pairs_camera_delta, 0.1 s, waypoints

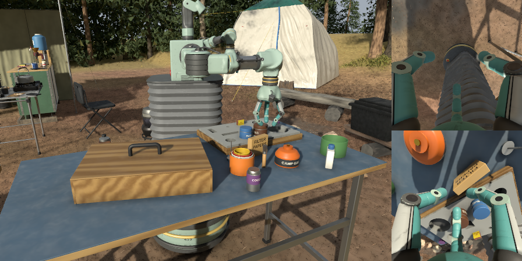R 288 -35 1110, 1 95 32, -79 -19 59, 39, tips 0 -28 146, 24 14 145, -24 14 145. L 240 -421 1947, 2 95 32, 96 7 -27, 85, tips 0 51 147, 44 -26 146, -44 -25 147. Base. Camera 462, -2 -95 -32

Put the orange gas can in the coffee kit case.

R: position x=+30 y=+19 z=-57 rotation rx=-0.9 ry=+0.2 rz=-0.6 grip=+10 thumb thumb_x=+0 thumb_y=-4 thumb_z=+0 index index_x=+5 index_y=+3 index_z=+1 middle middle_x=-5 middle_y=+3 middle_z=+1 | L: position x=+0 y=+0 z=+1 rotation rx=+0.1 ry=-0.1 rz=+0.1 grip=+1 thumb thumb_x=+0 thumb_y=+0 thumb_z=+0 index index_x=+0 index_y=+0 index_z=+0 middle middle_x=+0 middle_y=+0 middle_z=+0 | base forward=+0 left=+0 turn_left=+0.1
